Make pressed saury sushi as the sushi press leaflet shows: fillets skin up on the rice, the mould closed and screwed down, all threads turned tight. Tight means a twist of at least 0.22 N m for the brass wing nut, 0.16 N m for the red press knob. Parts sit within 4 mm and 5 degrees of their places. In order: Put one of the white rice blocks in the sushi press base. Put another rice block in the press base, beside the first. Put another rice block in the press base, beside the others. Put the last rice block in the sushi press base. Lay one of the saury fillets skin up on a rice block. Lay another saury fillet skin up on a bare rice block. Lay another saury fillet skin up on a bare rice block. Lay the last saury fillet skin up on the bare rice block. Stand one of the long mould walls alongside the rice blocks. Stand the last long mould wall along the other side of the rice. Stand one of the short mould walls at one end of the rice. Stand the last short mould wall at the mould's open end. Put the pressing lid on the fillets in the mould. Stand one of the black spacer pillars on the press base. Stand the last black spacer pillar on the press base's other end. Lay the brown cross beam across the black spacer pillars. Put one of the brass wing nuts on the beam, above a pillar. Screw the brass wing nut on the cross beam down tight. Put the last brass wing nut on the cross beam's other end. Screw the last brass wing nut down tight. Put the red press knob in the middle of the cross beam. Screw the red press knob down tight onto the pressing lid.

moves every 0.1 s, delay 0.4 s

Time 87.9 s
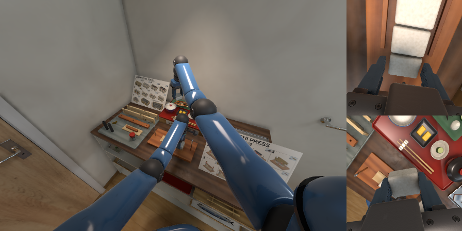C541 R506606421496599516589496545049e528571337 L512672372500600500544500590065e477619300 E491541

R490524486499493499500 L482491466509498495500
R488531483498491499500 L479492461511498494500
R485538478497488499500 L476492455512498494500
R482543475497486498500 L474491450512498494500
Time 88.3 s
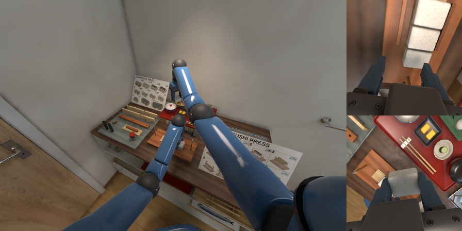C541 R505611418496599515587496550049e527577336 L508665363505599511542488590065e473632291 E491541

R481547473497485498500 L472490447511498494500
R480547473497485498500 L471490446509497495500
R481548473496485498500 L472491446508497496500
R481548473496486498500 L473491448506498496500
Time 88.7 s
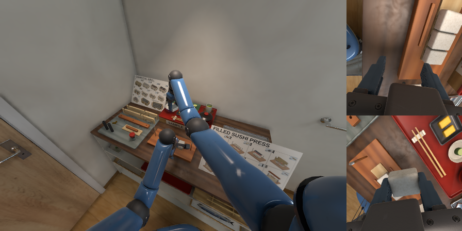C541 R499626410496599511578497563050e524592332 L498661345513595528537469587065e463648272 E491541

R482546474497486498500 L479497459503498498500
R483544476497486498500 L486506472499499500500
R486536480498489498500 L493507485
R490527486498492499500
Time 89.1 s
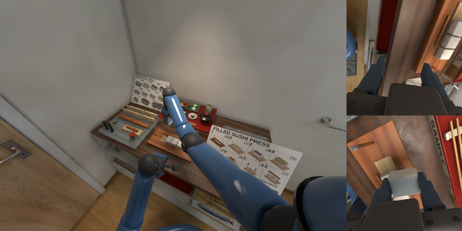C541 R490648398497600504561498579049e521609325 L486656322519589542531454583065e452659247 E491541

R494515492499495500500
L500500500
R500500499500500500500
L500500499
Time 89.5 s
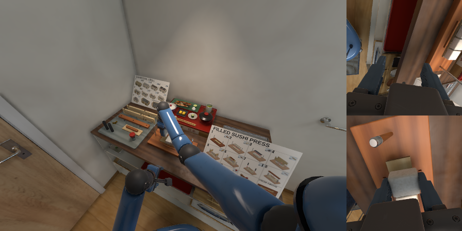C541 R483666388500600500545499589049e518619318 L481658311520588543530453583065e445660233 E491541

hold
hold
R500507500500501500500
R500515500
